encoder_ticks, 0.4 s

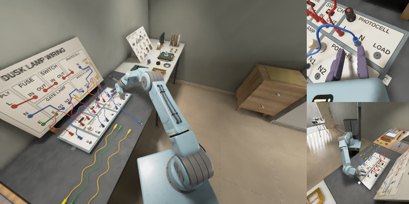R joints -6 69 17 57 32 70 48, 704 322 69, -8 85 -52, 100 10 0, 27. Torso joints 494. Base. Camera 14 165 677, 63 -17 -76, -26 -97 0
1976,2831,2240,2697,2413,2844,2589,27,494,0,0,2048

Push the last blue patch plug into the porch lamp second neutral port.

1961,2666,2173,2963,2497,2632,2673,27,493,0,0,2048
